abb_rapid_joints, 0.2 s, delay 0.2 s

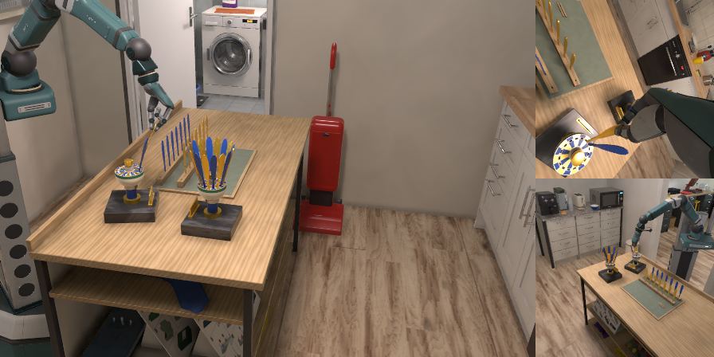R joints 67 38 80 41 -40, 287 -574 292, -42 -1 -91, 78 -52 -35, 0, tips 15 42 124, 16 55 125, 6 45 63. Torso joints 730. Base. Camera -400 -1989 882, 57 69 -45, 78 -62 3
MoveAbsJ [67.5,38.0,80.2,41.3,-40.5], vmax, fine, tool0;
g_MoveTo 0.0;
Set_thumb [15.3,42.2,124.2];
Set_index [16.2,54.6,125.5];
Set_middle [6.2,44.9,63.0];
Set_torso [730.3];
Set_base [0.0,0.0,0.0];

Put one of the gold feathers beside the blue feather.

MoveAbsJ [67.4,38.8,79.8,40.7,-40.4], vmax, fine, tool0;
Set_thumb [16.1,49.8,122.1];
Set_index [17.4,46.4,122.6];
Set_middle [6.2,45.0,62.9];
